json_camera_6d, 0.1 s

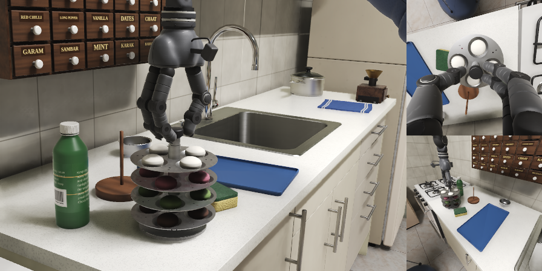R -48 -15 856, -3 97 24, -71 15 -68, 34, tips 0 -29 177, 15 27 178, -15 28 178. Camera 1307, 4 -97 -25
{"arm": {"position": [-0.048, -0.015, 0.856], "rotation": [0.699, 0.195, -0.688, -0.714, 0.151, -0.683], "gripper": 0.034, "thumb": [0.000, -0.029, 0.177], "index": [0.015, 0.027, 0.178], "middle": [-0.015, 0.028, 0.178]}}

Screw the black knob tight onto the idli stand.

{"arm": {"position": [-0.050, -0.015, 0.857], "rotation": [0.929, 0.117, -0.350, -0.368, 0.214, -0.905], "gripper": 0.034, "thumb": [0.000, -0.029, 0.176], "index": [0.015, 0.027, 0.178], "middle": [-0.015, 0.028, 0.178]}}
